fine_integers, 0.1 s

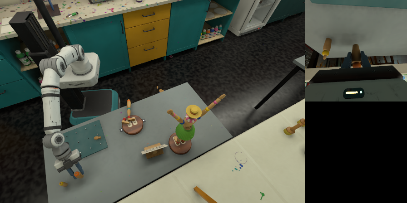R 167 -828 787, 30 -55 -78, 89 46 1, 28. Base. Camera 525 -1020 1662, 7 57 -82, 99 -11 1
16740,-82823,78699,13111,21523,-4506,2761,0,0,0

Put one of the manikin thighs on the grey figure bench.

16737,-82822,77415,13113,21525,-4502,0,0,-1,0
